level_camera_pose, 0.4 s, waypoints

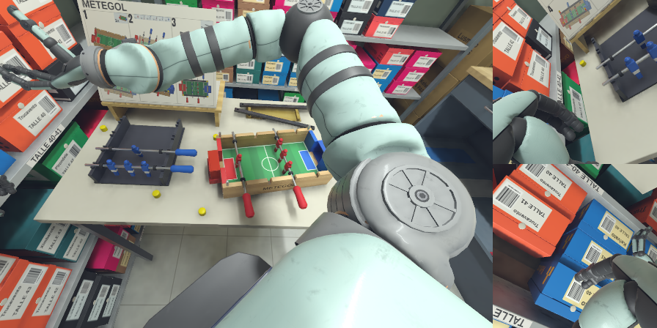R -366 157 334, -80 -59 9, -59 76 -29, 81, tips 13 -10 103, 18 89 104, 3 90 105. L -459 379 160, 0 100 0, 33 0 -94, 36, tips 13 -15 104, 18 -64 106, 3 -64 106. Base. Head -40 49. Camera 551, 6 80 59, 100 -7 0
R409539334420441509441576471081t500500500i500500500m500500500 L385595290500600500533500406036t500500500i500500500m500500500 B500500500 E500500

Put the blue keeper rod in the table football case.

R406542346444470578420495441081
